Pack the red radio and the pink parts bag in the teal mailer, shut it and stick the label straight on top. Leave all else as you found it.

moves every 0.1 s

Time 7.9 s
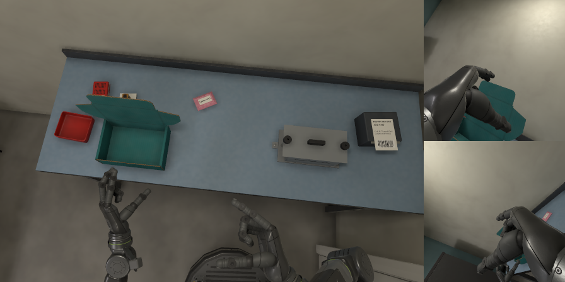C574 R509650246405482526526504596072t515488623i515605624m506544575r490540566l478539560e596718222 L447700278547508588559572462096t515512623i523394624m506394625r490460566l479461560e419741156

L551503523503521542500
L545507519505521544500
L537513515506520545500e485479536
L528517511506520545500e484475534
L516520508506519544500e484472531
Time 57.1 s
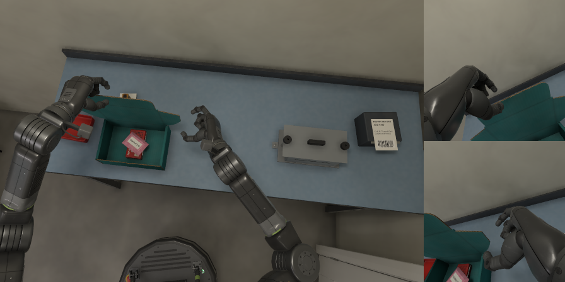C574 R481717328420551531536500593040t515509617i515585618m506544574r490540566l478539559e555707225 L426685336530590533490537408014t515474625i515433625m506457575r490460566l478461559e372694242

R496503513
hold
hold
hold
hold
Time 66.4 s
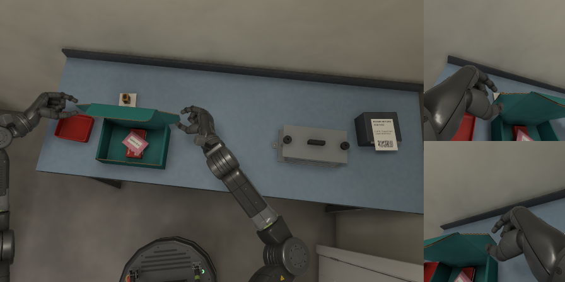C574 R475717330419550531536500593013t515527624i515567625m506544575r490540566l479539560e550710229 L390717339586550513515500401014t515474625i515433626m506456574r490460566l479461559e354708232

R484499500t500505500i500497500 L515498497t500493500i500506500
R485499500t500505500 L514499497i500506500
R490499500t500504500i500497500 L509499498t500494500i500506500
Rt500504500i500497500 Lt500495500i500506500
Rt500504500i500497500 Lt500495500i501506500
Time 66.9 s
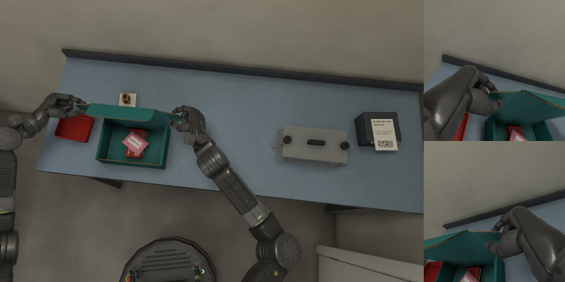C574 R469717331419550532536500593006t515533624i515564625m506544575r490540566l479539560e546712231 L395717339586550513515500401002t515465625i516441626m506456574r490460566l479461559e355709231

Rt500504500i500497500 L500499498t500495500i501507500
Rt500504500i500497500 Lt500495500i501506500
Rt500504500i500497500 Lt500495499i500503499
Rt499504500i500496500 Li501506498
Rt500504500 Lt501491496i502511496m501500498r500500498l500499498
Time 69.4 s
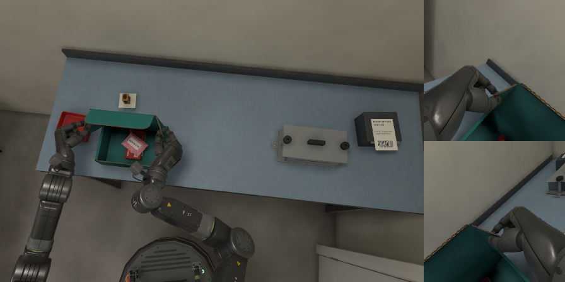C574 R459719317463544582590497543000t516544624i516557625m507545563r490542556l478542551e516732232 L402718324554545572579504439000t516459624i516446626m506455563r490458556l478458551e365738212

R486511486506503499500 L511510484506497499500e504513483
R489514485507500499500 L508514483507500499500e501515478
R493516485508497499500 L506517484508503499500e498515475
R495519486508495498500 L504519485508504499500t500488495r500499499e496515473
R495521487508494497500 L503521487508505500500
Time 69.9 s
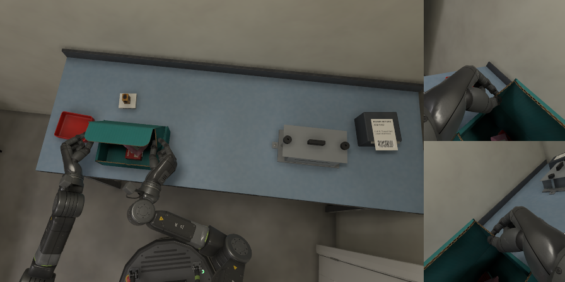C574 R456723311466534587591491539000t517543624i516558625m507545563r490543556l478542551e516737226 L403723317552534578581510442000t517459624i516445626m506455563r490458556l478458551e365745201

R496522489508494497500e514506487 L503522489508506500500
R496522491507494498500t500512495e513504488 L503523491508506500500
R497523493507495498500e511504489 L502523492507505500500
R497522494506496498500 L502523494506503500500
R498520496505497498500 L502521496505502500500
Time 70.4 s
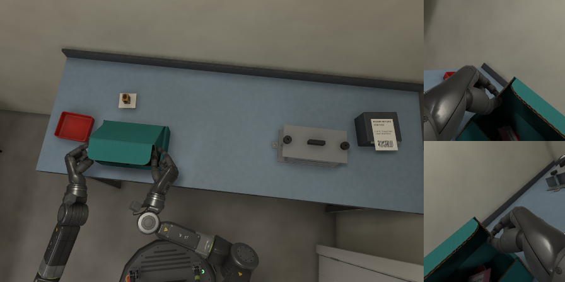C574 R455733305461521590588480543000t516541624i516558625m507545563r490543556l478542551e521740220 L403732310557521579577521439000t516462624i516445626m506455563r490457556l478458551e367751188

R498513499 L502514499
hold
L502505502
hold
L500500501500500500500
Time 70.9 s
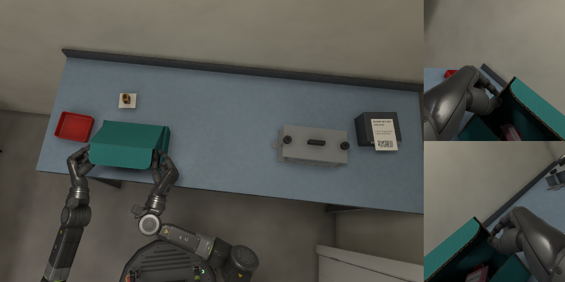C574 R455735304461518590588478542000t516541624i516558625m507545563r490543556l478542551e521741219 L403734310557518580577522440000t516462624i516445626m506455563r490457556l478458551e370753186

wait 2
Rt499514495
hold
L501502501t499492498i501509497
L502504501498502500500t500499500i500499500
L502505501498503500500t500501500
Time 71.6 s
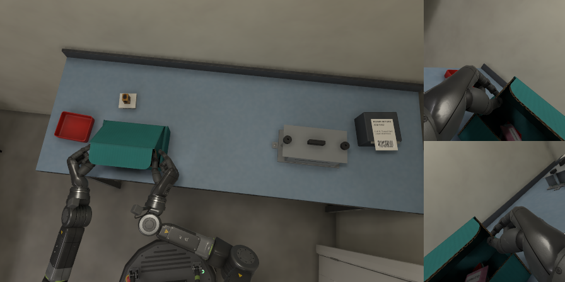C574 R455735304461518590588478542000t516541624i516558625m507545563r490543556l478542551e521741219 L403735310557518580577522440000t516463625i516443627m506455563r490457556l478458551e371753185

Lt500501500i500499500
Lt499502500i500499500
R498503502499498499500 Lt500503499i500499499
L501501501t499509499i499492498m500502503r500502504l501502502
R498503501 Lt499511500i499488498m500501503r500501503l500501503
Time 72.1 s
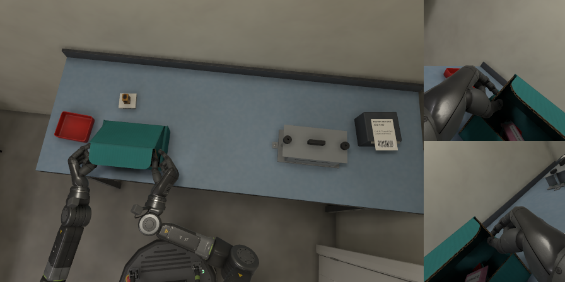C574 R455735304461518590588478542000t516541624i516558625m507545563r490543556l478542551e521741219 L404736310559519579576522438008t516469624i515438625m506456565r490458558l478459552e369752186

Lt499507500i499489498m500501507r500502507l501502506
Rt498514495i503485495 Li500496500l500500504
L499499500i500501501r500500504l500500502
L499498499i500503501m500500502r500500502l500500502
L498497492m500500502r500500502
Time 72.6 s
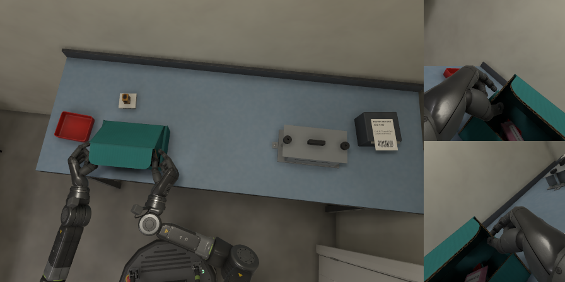C574 R455735304461518590588478542000t516541625i517558626m507545563r490543556l478542551e521741219 L403736310559519579576522438015t515474624i515431626m506457571r490459564l478460557e369752186

L498498482m500500502
L490499477m500500502r500500502l501500501
L478499479m500500502e476498480
L468493486498502503500t500506500i500494500
L467482493495505507500t500512500i500489500l500501501
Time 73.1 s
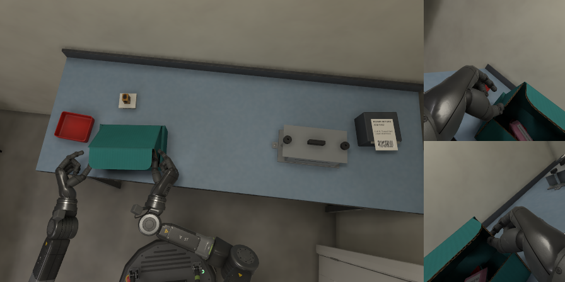C574 R455735304461518590588478543000t516542624i517557626m507545563r490543556l478542551e521741219 L394734300559522577574522437019t515477624i515429626m507457574r490459566l479460559e358751178

R499503501 L476466499492509512500t500516500i500484500r500501500
L490454502488513517500t500514500i500486500
L503450503484515521500t500509500
L513454503482516523500
L524465503482517523500
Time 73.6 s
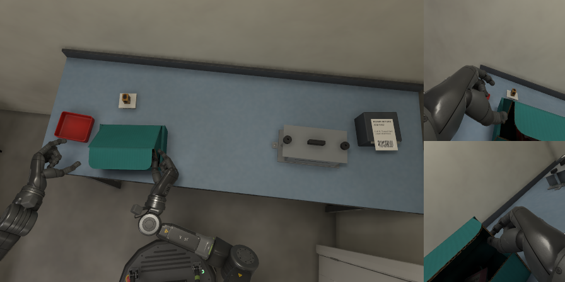C574 R455735304461518590588478543000t516542624i517557626m507545563r490543556l478542551e522741219 L393713301561559553548525416044t515493624i515413626m507457574r490460566l478461560e326719196

L535475504483517522500
L545484506483517522500e520460556
L552491507483518523500
L556497507483518523500
L558504507483517522500
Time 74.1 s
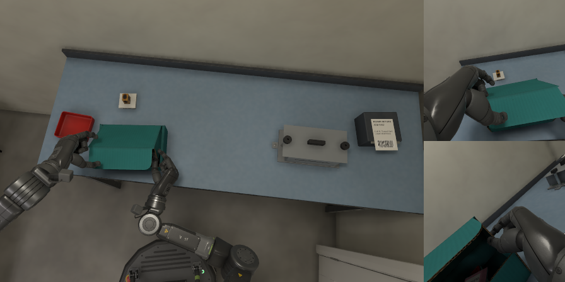C574 R455735304461518590588478543000t516542624i517557626m507545563r490543556l478542551e522741219 L416710302541590513512509401044t515494624i515413626m507457574r490460566l478461560e337699224

L559509507484517523500
L558515507484517523500
L547514506487514519500
L524508503493507510500
hold
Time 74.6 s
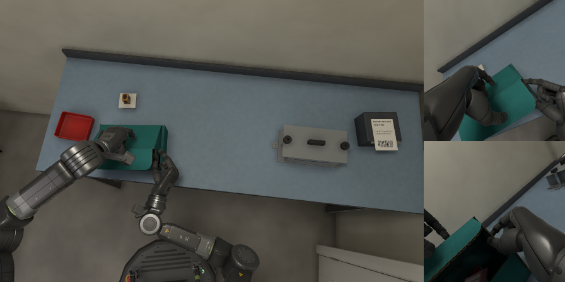C574 R455735305460518590588479543000t516541625i517557626m507545563r490543556l478542551e521741219 L437716304512598486491487401044t515494624i515413626m507457574r490460566l478461560e366688242

L498499499
hold
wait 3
L500499499
hold
hold
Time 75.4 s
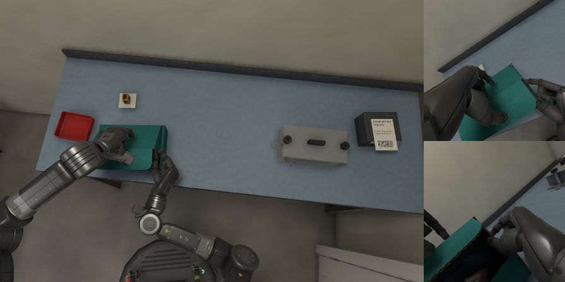C574 R455735305461518590588478543000t516541624i517557626m507545563r490543556l478542551e522741219 L437716304513598487491488401044t515494624i515413626m507457574r490460566l478461560e366688242

Rt499514494i501485494 L500502500494497500500
Rt500511496i501489496 L500504500489493500500t500499500
Rt500503499i501496499 L500505500490494500500i500501500
R499502500t500499500i501501500 L500506499494496501500
R500501499t500499500i501502500
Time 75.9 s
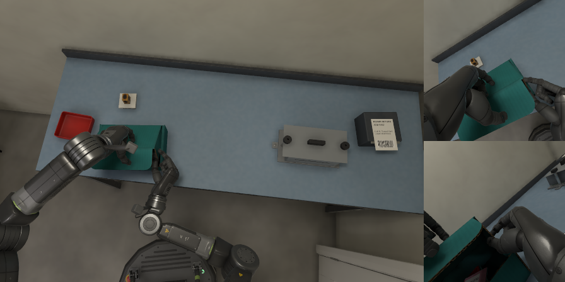C574 R455735305460518590588478543000t516540625i517558626m507545563r490543556l478542551e522741219 L437719304514596475499475403043t515493624i515414626m507457574r490460566l478461560e371687243

R500500497t500499500i500502500
R500499487t500498500i500502500 L499499499
R502499477t499503499i499498499m499499511r500497510l501498508
R512498475t499509497i499492497m499498510r500497509l501498507
R524498480500499499500t500514495i501487496m500499505r500499504l500499503e528496488
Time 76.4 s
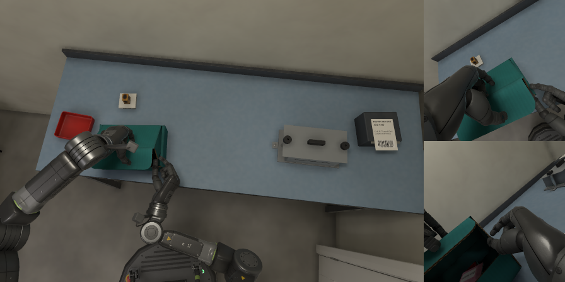C574 R457735297460519589587478544000t516542624i516557625m506543571r490540563l479539557e525742214 L436719304513596475499475403043t515493624i515414626m507457574r490460566l478461560e371687243

R527497491496494496500t501513495i502488496m500500497r500500497l500500498e539485494 Le499497500
R523496502492488493500m500500497r500500497
R514494509488481490500t499499501i499500501m500500504r500500504l500499503
R506495512486477487500 Li500501500
R502495513485475486500t500499501i500498501e537454514
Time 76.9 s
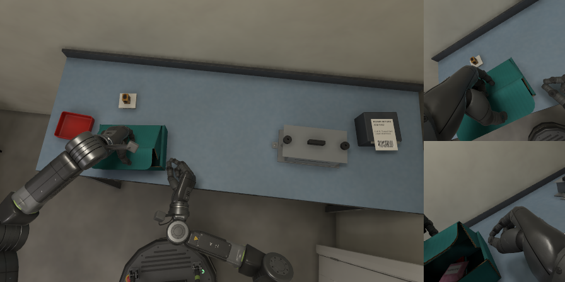C574 R466735298444539573570476567000t515543624i516556625m506543573r490540565l478539558e546729214 L437719304513596475499475403043t515493624i515413625m507457574r490460566l478461560e370687243

R501495514485475486500i500496500e531451517
R500495515484475486500i500495500e524450518 Li500501500
R499495516484475486500t501506498i501494498r500500499e516451520
R499495516485475486500m500500497r500500497l501501498e509451522
R498496515486476486500
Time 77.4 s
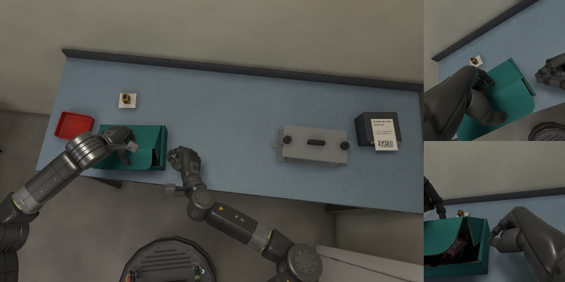C574 R466735304434569530528486595000t515542624i516553626m506543573r490540565l478539559e557704224 L437719304513596475499475403043t515493624i515414625m507457574r490460566l478461560e370686243

R495497515487479487500t500506499m500500497r500500497l501500497 Li500501500
R491498514488481489500m500500497r500500497l500500498
R483503511492488493500r500501498
R477506509t501505498i501496499l500501499
R482506504499499499500t501504498m500500499r500501499
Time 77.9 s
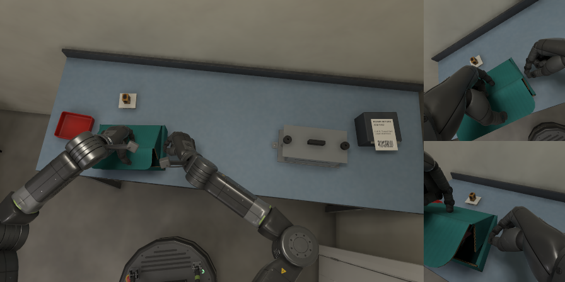C574 R460736310441581501501500600000t515543625i516554626m506543569r490541561l479540556e550693236 L437719304513596475499475403043t515493624i515414625m507457574r490460566l478461560e370686243

hold
R499499499
hold
hold
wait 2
R498499499 L498499498i501501500
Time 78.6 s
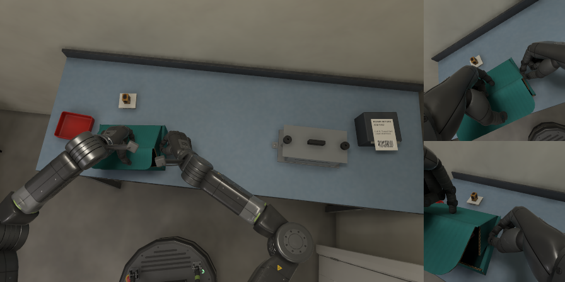C574 R458737311441581501501500600000t515543624i517554626m506543568r490542561l479540555e549693237 L437719304513596475499475403043t515493624i515414625m507457574r490460566l478461560e370686243

Ri500496499
Ri500497499
Rt500504498
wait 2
R499504499t500503499 L499499499
R499509499i501497499 L499500499501500500500
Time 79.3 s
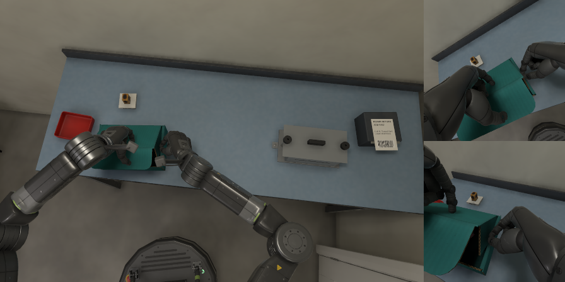C574 R458738311441581501501500600000t515542624i516554626m506543568r490542561l479540555e548694237 L436719304513596475499475403043t515493624i516414625m507457574r490460566l478461560e370687243

R499511499 L499501498506500500500t500495500i500506500r500500499l501500499
R499510499 L499503497512500500500t500489500i500511500m500500497r500500497l501499498
L499504496516500499500t501481498i501519498l501500497
Rt501509497i501492497 L499505496517500499500t500490499i500510499m500500497r500500497
R498504499t502521491i503480491 L499506497516500500500t500494500i500506500m500500497r500500497l500500498
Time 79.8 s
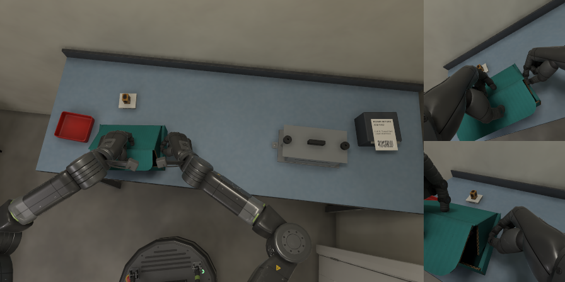C574 R458740311441581501501499600000t515542624i517553626m506543568r490542561l479540555e548696237 L436721304514599496499496400023t516480624i516427624m507457571r490460563l479461557e363691241

Rt504531484i506470483m500501498r500500498l500500498 L499507498516500500500t500497500i500503500r500500498
Rt504531484m500500497 L499507498517500500500t500499500i500501500m499500500r500499500
Rm500500497r499501497l500501498 L499508498518500500500t499502500i499496500m500500503r500500502l500500502
Rm500500497l500501498 L499509498518500500500t499505501i499493501m500500505r500499504
Ri506470483r500501498 L499509498519500499500t499502501i499495501e489516491
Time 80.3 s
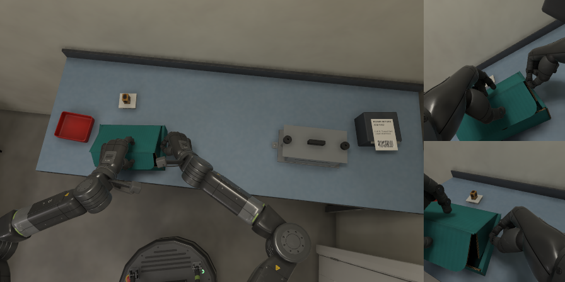C574 R458740312441581501501499600000t512546623i517552625m506544564r490542558l478541552e548696237 L437724304514595528499529404029t515485624i515424625m506457573r490460564l478461558e357698237

Rt507529485m500501498r500501498l500501498 L498509498519500499500r500500502l500500502e490516490
L498509499519500500500i500502500e493518490
L498509500519500500500t500491499i501507499e495520490
L499511499519500500500t500489499i501508499m500500498r500500498l501500499e497522489
L499513497517500500500t500490499m500500497l501500498e498521489
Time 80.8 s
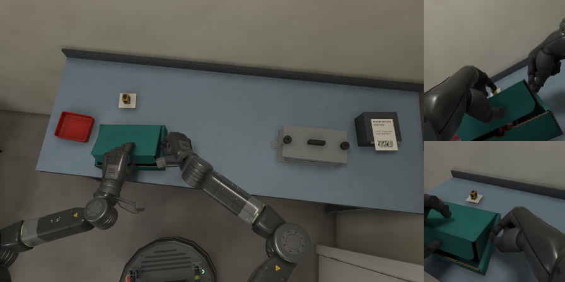C574 R458740311441581502501499600000t512546623i517553625m506545563r490543556l478542551e548696237 L437728304515582555499555417024t515481624i516429625m506457573r490460565l478461559e354707232

L499515496513499500500r500500498
L498516495510499500500r500499498
L498515495506500500500t500502500i500499500m500500503r500500502l500500502
Rt506521490i504477488m500501498r500501498l500501498 L498513496499500500500t500496499i500505499m500500502r500500501l500500501
Rt505512495i503485494m500501497 L498510498491500500500m500500501
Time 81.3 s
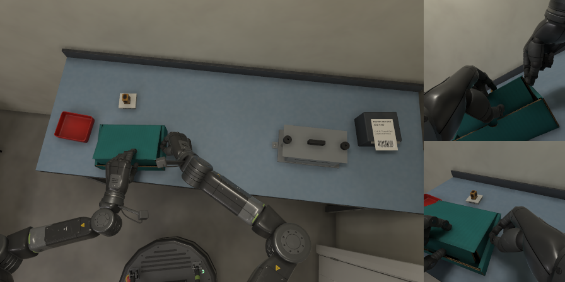C574 R458740311441581502501499600000t512546623i517553625m506546562r490544555l478543550e548696237 L437734301515576564499565424020t515478624i516430625m506457573r490460565l479461559e353714227

Rt503503498i501494498r500501498 L498506500485499500500m500500498r500500498l500500499
Rt503514494i501484493m500499500r499500500l500499501 L498504501482499500500
Rt504524487i500474485m500499502r500499502l501499502 L499503500480500500500l500500499e504483511
Rt505528485i502471483 L499503499481500500500t500497500i500503500
Rt506519490i500481489r500500501 L500504497483500500500t500501500i500501500
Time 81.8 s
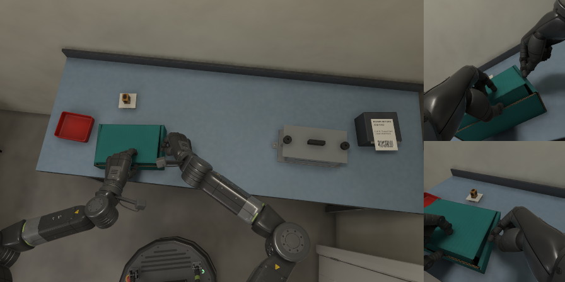C574 R458742311441581501501500600000t509554619i519541620m506545562r490543556l478542551e548696237 L436737300515592538500538408015t515474623i515432625m506457571r490460563l479461557e354708231

Rt508517491i503485491 L500507495487500500500t500502500i500499500m500500501r500500501l500500501
Rt509519490i503484490 L499509494496500500500t500504500i500498500
L499513493505500500500
L499515494510500500500
Rt509519490 L500513496510500500500
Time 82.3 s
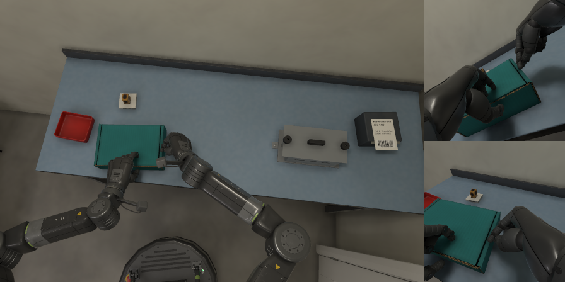C574 R458742311441581501501500600000t509554619i519541620m506545562r490543556l478542551e548696237 L436743298514591539499539408022t515478623i515426625m506457572r490460564l478461558e354711230

Rt508516493i503487492m501500500r500501499l500500499 L500509497506500500500i500504499
Rt507508498i502494496m500501498r500501498l500501498
Rt506501501i501501500 L499501499501500500500i501505499
Rt505494503i500509504r500501498l500501499 Li501506499e499497501
Ri501508504m500498502r500499501l501499502 Li501506499
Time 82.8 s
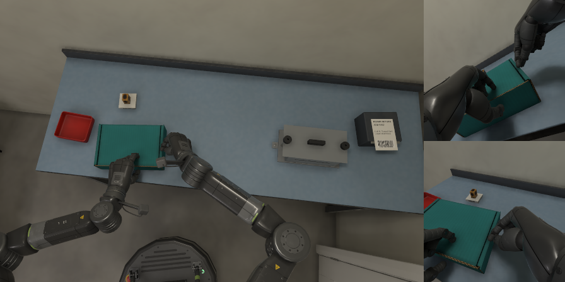C574 R458742311441581501501500600000t509552621i519545622m506547561r490544554l478543549e548696237 L436744298514589542499543410022t515478623i515427625m506457572r490460564l478461558e354713229

Rm500497504r500498503l501498503 Li501507499
Rt504495502m500498505r500498505l501498504
R500494499t503494502i501506503m500498503l501499503 L499495497t500504501i500503500
R502486499t503490502i501509503m500498504r500499504l501499503 L499484494
R509476499t503485503i501512503m500499507r500499504l500499503 L494470492499500499500t500497501i500502501m500500502r500500502l501500501
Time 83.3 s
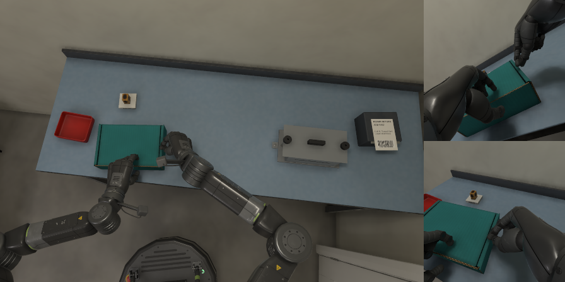C574 R459739311441581501501500600000t509549621i520547623m506543565r490542559l479541554e548695237 L436742297514590542499543410023t515481624i515430624m506457572r490460564l478461558e353712229

R518468499t502479503i500518503m500500505l501497504e514480494 L485460490498501498500i500502501
R532467501t502481502i499517502m500500506 L468464490496501495500t500495500i500503501e466478490
R547472503t501488500m500500505r500500502l500499502 L449478490493502492500t500495500i500504500e449479474
R556478504i498505500r500500502l500500501 L436490490491502490500t500495500i500505500e440481459
R559480505t502499500r500500502 L431495489491502490500i500506500e441481451
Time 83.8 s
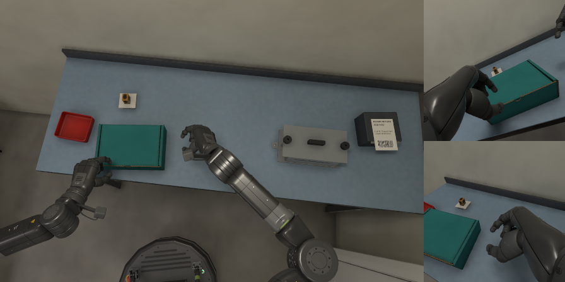C574 R481725313441581501501500600014t512526624i519568626m506543574r490541564l479538558e559685229 L414729291526591532501532405012t515473624i516435626m507457574r490460566l479461559e334702220

R559480506i498500499r500500502l500501501 L431495489491502489500t500496500i500505500e448477448
R560480506i498500499 L432495490490503489500t499496500i500506500
R547484504t501500500l500501501 L432494490490503490500t499496500i500506500
R523492501i498500500 L433495490490502490500t500496500i501506500
Ri499500500 L432495490490502489500t500495500i501506500
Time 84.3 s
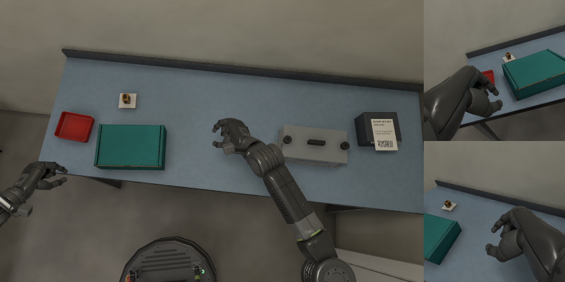C574 R503718315441581501501500600014t514526624i516568625m506543575r490541566l479539559e566682220 L380726286544589515502515401002t515467624i516443626m507457574r490460566l479461559e312690194

R499499499t501500500i498499500 L431496490490502489500t500495500i501506500
Ri499499500 L432496490490502489500t500495500i500505500
L434496489490503489500t500495500i500504499
L450495491493503491500t500495500
L476496495t500495500
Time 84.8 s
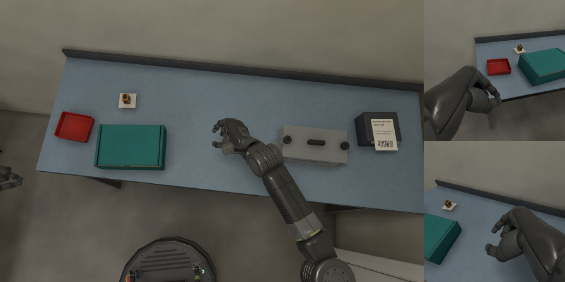C574 R502718315441581501501500600014t515526624i515567625m506543575r490541566l479539559e566682220 L349724281559581500500500400000t515461625i517448626m506457574r490460566l479461559e307684180

Lt501496499i501505499
Lt501495498i501506498m500500498r500500498l500500498
Lm500500497r500500497
Lt500496499i500502500m500500497l500500498
Lm500500499
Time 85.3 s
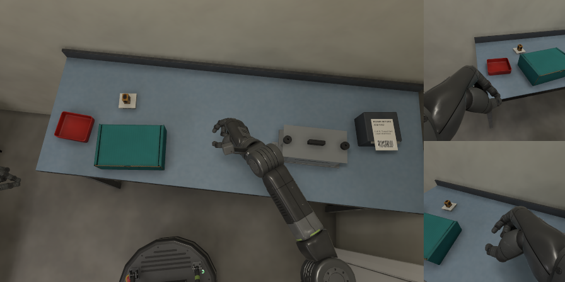C574 R502718315441581501501500600014t515526624i515567625m506543575r490541566l479539559e566682220 L349724281559581500499500400000t515461625i517450625m507457571r490460563l479461557e307684179

L501499499t500494499m500500501r500500501l500500501
R501499500 L502499499t501493498i501504498m500499500r500499500l500499500
Lm500499498r499499498l500499499
Ll500499498
Li501505499m500500498
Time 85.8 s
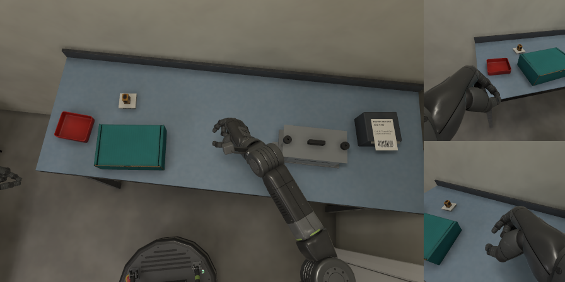C574 R503718315441581501501500600014t515526624i515567625m506543575r490541566l479539559e566682220 L349724281559581500499500400000t515459624i517448625m507456570r490459562l478460556e307684179

Lr500500499
Lt500496498m500500499 B501499499
Ll501500499 B505492491
B513480477
B520467462
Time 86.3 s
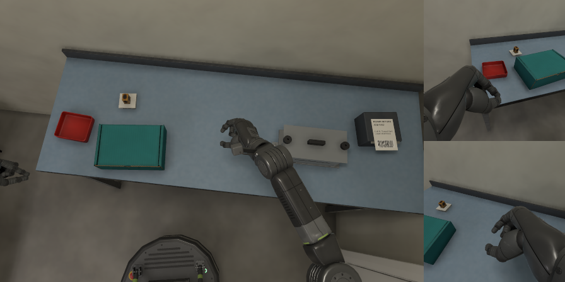C574 R513716315442581504506499600014t515526624i515567625m506543575r490541566l479539559e571682219 L358724288559581498495501400000t515460624i517449626m507456568r490459561l479460555e311684186

B525457452
Li500503499 B527454450
Lt500495499 B525459454
B519469464
Li501503499 B511482478
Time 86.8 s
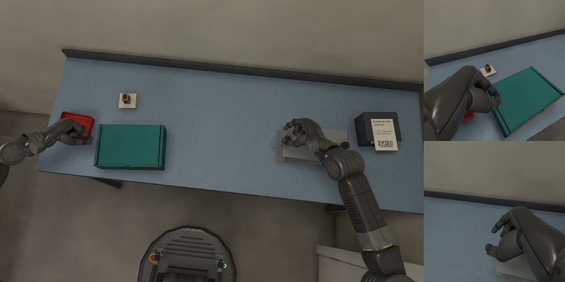C574 R560719317442581513522501598014t515526624i515567625m506543575r490541566l479539559e600682210 L403724315557581487478500402000t514460625i517449625m507456568r490459561l479460555e337684223

Lt501495498
Lt501496498i501501499
Lt500498499i500499500m500500502r500500501l500501501
R502501501 Lt500497499i500499500r500500502l500501502
Li500499500m500501502
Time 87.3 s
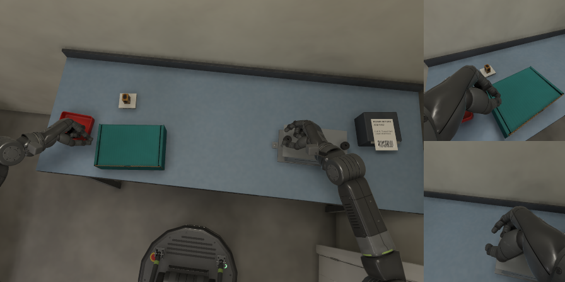C574 R558717316443581513522500597014t515526624i515567625m506543575r490541566l479539559e601682210 L401724314558581487478500402000t515462624i518450625m507456570r490459562l479460556e339684225

hold
Lm500500501
hold
hold
hold
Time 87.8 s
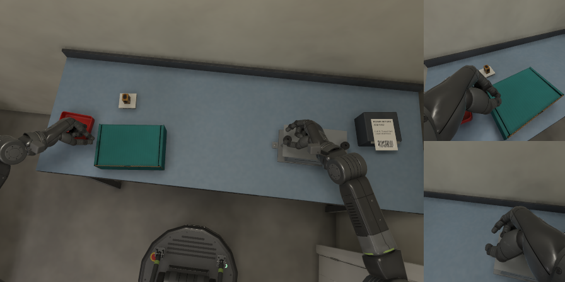C574 R559718316443581513522500597014t515526624i515567625m506543575r490541566l479539559e601682210 L402724315557581487478500402000t515462624i518450625m507456571r490459563l479460557e339684225

hold
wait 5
Lt500497498
hold
hold
Lt500495499i500500499m500500499r500500499
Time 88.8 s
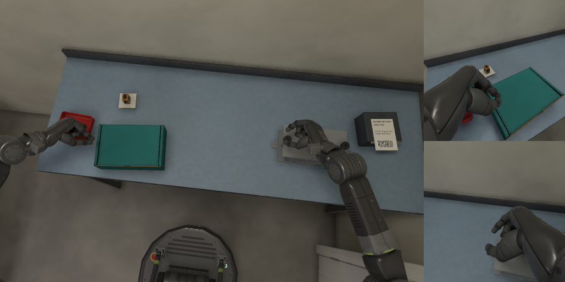C574 R559718316443581513522500597014t515526624i515567625m506543575r490541566l479539559e601682210 L402724315557581487478500402000t515462624i518451625m507456571r490459563l479460557e339684225

R508491498502500497500 L499511500t500495499m500500498l500500499
R523478495507501492500 L496531501i500499500m500500498r500499498
R541474492511502489500 L495536500i500499500m500500498l500499499
R553483490512503487500 L497520499l501499499
R560494489511502487500 L500504499
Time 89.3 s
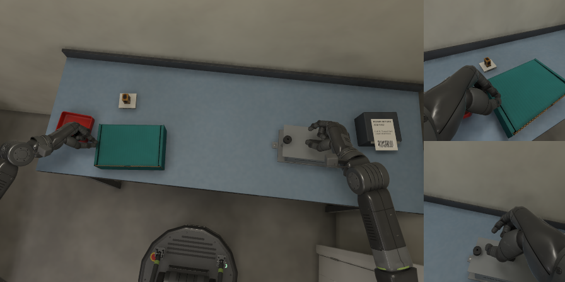C574 R577710314457586527524482595014t515526624i515567625m506543575r490541566l479539559e604680202 L400735315558581487478500402000t514462624i518451625m507456569r490459561l479460555e340688225

R564498489511502487500
R564500489511502488500
R563499489511502488500 L500499500
R562499489511502488500
R562499490511502488500 Li500498500
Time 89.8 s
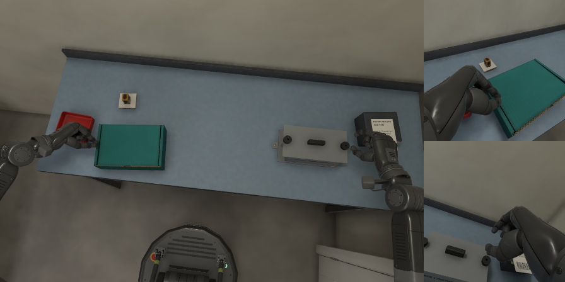C574 R607710309475587543521462590014t515526624i515567625m506543575r490541566l479539559e606680190 L401735315557581487478500402000t514462624i518451625m507456568r490458561l479460555e340688225

R563500490511502488500 Lt500496498i500498500
R563501490511503488500 Li500498500
R559505490511502487500e499506498
R554513491512502486500 Li500498500
R545521493512502486500 Li500498500
